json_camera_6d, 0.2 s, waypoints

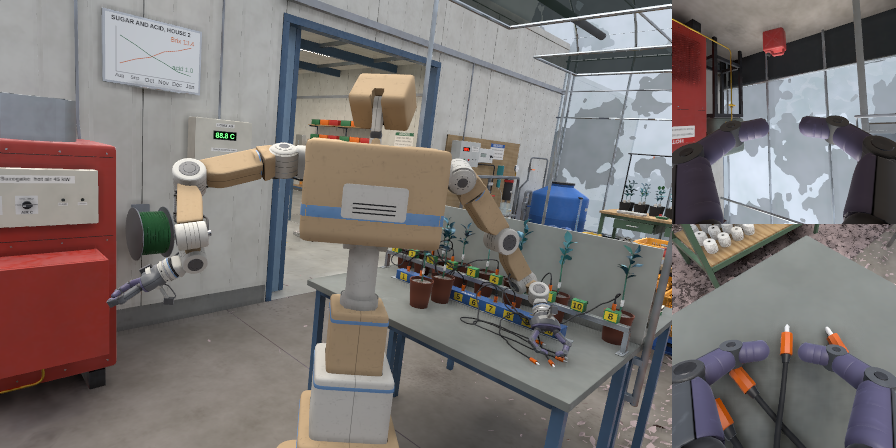R 679 415 1380, -13 72 -68, -99 -10 8, 24, tips 0 -21 130, 0 20 130. L -585 197 1136, -88 46 -13, 25 20 -95, 25, tips 0 21 130, 0 -20 131. Base. Camera 625, 9 -98 -18
{"right": {"position": [0.679, 0.415, 1.380], "rotation": [0.015, -0.684, -0.729, -0.992, -0.104, 0.078], "gripper": 0.024, "thumb": [0.000, -0.021, 0.130], "index": [0.000, 0.020, 0.130]}, "left": {"position": [-0.585, 0.197, 1.136], "rotation": [0.410, 0.865, 0.289, 0.249, 0.199, -0.948], "gripper": 0.025, "thumb": [0.000, 0.021, 0.130], "index": [0.000, -0.020, 0.131]}, "base": [0.000, 0.000, 0.000]}

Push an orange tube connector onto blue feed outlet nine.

{"right": {"position": [0.676, 0.440, 1.375], "rotation": [0.004, -0.704, -0.710, -0.992, -0.094, 0.087], "gripper": 0.023, "thumb": [0.000, -0.020, 0.130], "index": [0.000, 0.019, 0.129]}, "left": {"position": [-0.584, 0.197, 1.135], "rotation": [0.409, 0.866, 0.289, 0.245, 0.201, -0.948], "gripper": 0.025, "thumb": [0.000, 0.021, 0.131], "index": [0.000, -0.021, 0.131]}, "base": [0.000, 0.000, -0.001]}
